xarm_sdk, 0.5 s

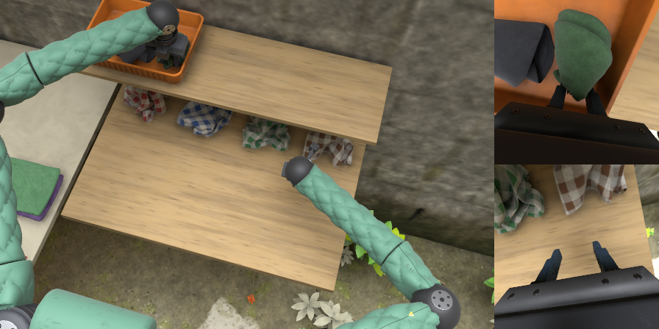R 806 -265 94, 42 0 -91, 0 -100 0, 59. L 910 178 383, 10 6 -99, 1 -100 -6, 33. Base. Camera -19 -317 1705, 45 12 -89, 28 -96 1
right.set_servo_cartesian([806.1, -265.5, 94.0, 180.0, -25.0, 0.2])
right.set_gripper_position(459)
left.set_servo_cartesian([909.7, 178.3, 383.3, -176.8, -6.0, 0.2])
left.set_gripper_position(254)
base.move(0.0, 0.0, 0.0)

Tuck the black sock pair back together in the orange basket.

right.set_servo_cartesian([805.8, -265.4, 94.3, 179.9, -25.0, 0.2])
left.set_servo_cartesian([890.6, 178.3, 392.6, -176.9, -6.0, 0.3])
left.set_gripper_position(325)
